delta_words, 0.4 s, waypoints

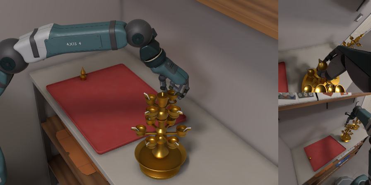R 103 667 1009, -2 96 28, 91 14 -39, 18, tips 15 24 124, 15 70 125, 6 45 62. Base. Camera 930, 0 55 83, 100 0 0

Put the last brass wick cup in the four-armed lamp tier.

R left 1 down 11 tipaway 1 cw 2 close 15t501508498i501492498m500500500 B500500500
